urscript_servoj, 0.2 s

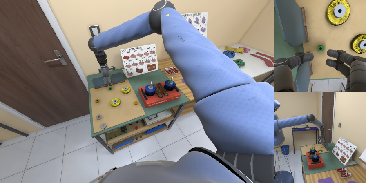R joints 104 4 -119 78 -65 20 -17, 844 106 853, -1 0 -100, -100 -4 1, 35, tips 0 -30 159, 15 28 160, -15 28 160. Torso joints 637. Head -12 47. Camera 136 -18 1452, 66 -14 -73, -21 -98 0
servoj([1.8234, 0.0618, -2.0749, 1.3669, -1.1373, 0.3447, -0.2949])
rq_move(196)
set_thumb([0.000, -0.030, 0.159])
set_index([0.015, 0.028, 0.160])
set_middle([-0.015, 0.028, 0.160])
set_torso([0.637])
set_head([-0.2088, 0.8188])

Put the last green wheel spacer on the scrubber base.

servoj([1.7720, 0.0517, -2.0911, 1.3482, -1.1100, 0.2996, -0.2961])
rq_move(195)
set_thumb([0.000, -0.031, 0.159])
set_middle([-0.015, 0.029, 0.160])
